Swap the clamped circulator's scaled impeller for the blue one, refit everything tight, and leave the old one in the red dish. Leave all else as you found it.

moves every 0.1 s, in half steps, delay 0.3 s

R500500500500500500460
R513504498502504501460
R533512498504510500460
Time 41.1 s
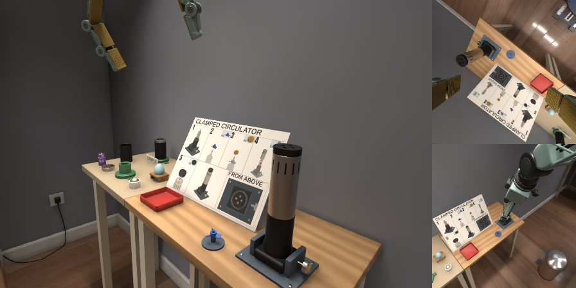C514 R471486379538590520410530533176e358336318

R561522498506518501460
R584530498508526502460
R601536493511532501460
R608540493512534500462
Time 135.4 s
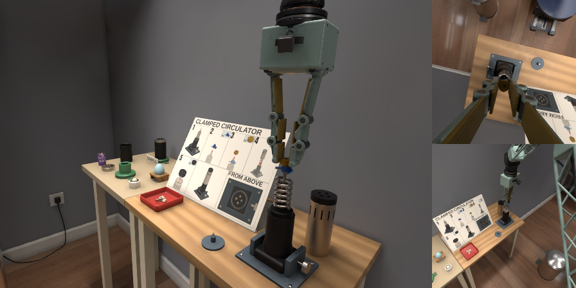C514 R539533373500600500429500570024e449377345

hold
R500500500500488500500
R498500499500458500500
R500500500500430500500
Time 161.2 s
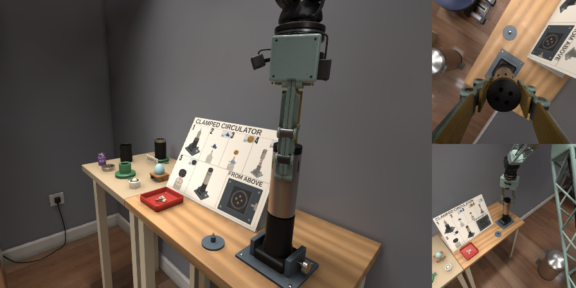C514 R539539373500600500544500590056e452379345

R500504500502586501500
R500504500500584500500
R500504500500584500500
R500504500500586500500
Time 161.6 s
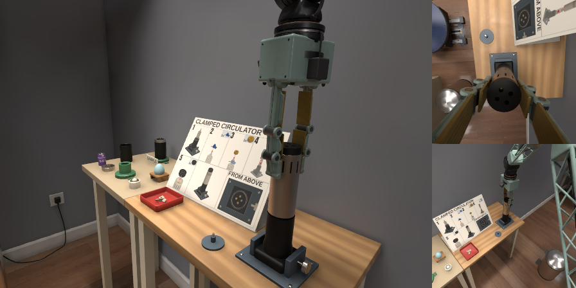C514 R539539373500600500588500547056e452379345

R502504501500586500500
R502504501500586500500
R500504500500586500500
R500504500501586498500
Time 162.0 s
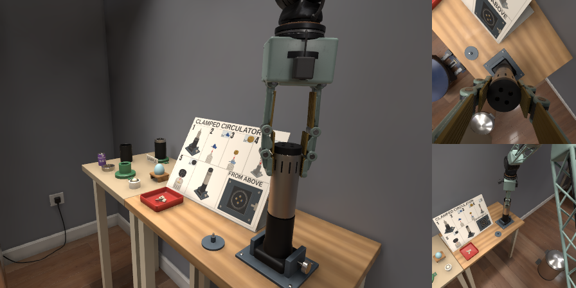C514 R539539373500600500599500488056e452379345

R500504500501584498500
R500504500500584500500
R502504501500586500500
R500504500500586500500
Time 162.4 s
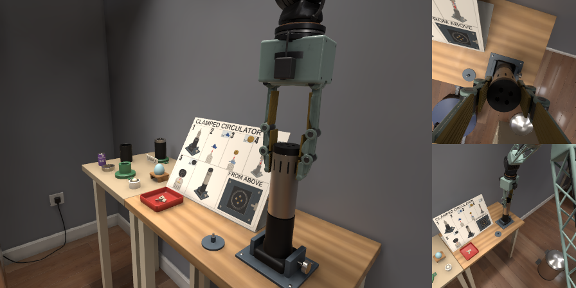C514 R539539373500600500573500432056e452379345

R500504500500586500500
R500504500500586500500
R500504500500584500500
R500504500500584500500
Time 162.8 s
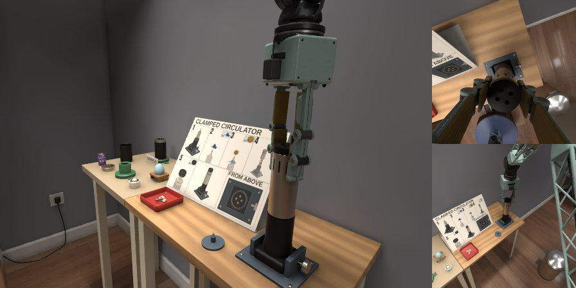C514 R539539373500600500521500402056e452379345

R500504500500586500500
R500504500500586500500
R500504500500586500500
R500504500501586498500
